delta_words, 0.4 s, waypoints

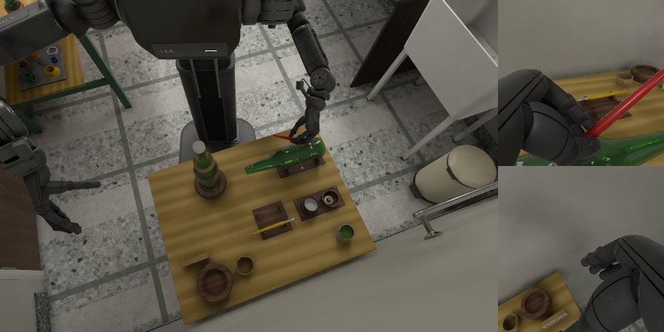R -314 576 133, 75 65 -8, -39 34 -85, 81, tips 13 -10 103, 18 89 104, 3 90 105, -11 90 102, -24 88 86. L 164 845 428, -63 70 -35, -33 17 93, 6, tips 13 -27 105, 17 -46 106, 3 -46 105, -11 -45 102, -23 -42 91. Base. Camera 998, 2 93 36, 100 -2 0

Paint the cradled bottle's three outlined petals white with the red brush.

R near 1 L right 2 up 5 away 7 ccw 1 close 6t500488496i500508497m500502499r501502500l500500500 B500500500
